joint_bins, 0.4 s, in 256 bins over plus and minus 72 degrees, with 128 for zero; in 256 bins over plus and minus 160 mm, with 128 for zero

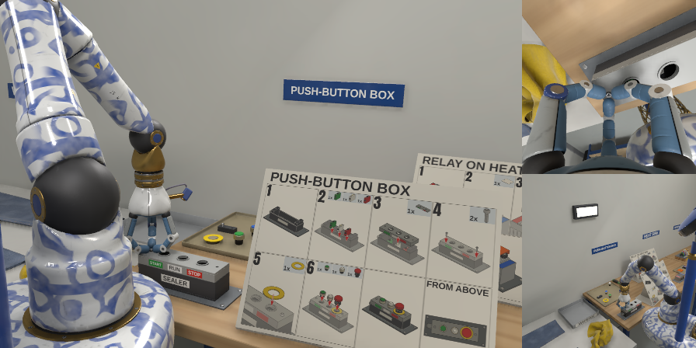R joints -62 35 -57 131 47 40 124, 390 74 62, -1 -1 -100, -90 -43 1, 10, tips 0 -14 131, 11 6 131, -11 6 131. Torso joints 581. Base. Camera -470 -409 468, 94 26 -23, 28 -96 3

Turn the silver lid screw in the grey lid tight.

144 118 148 128 110 120 62 26 128 127 128 129 129 128 128 128 128 128 128 128 128
